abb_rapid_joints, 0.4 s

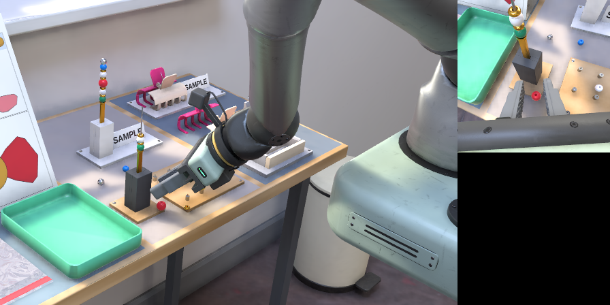R joints -78 59 -36 143 -2 -53 -136, 395 248 54, 65 30 -70, 42 -91 0, 26. Torso joints 546. Camera -262 952 647, 53 -70 -48, -75 -65 11
MoveAbsJ [-78.0,58.7,-36.2,142.7,-1.6,-53.1,-135.7], vmax, fine, tool0;
g_MoveTo 26.2;
Set_torso [545.9];

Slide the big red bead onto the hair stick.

MoveAbsJ [-77.3,62.2,-34.8,141.2,-0.3,-54.7,-135.1], vmax, fine, tool0;
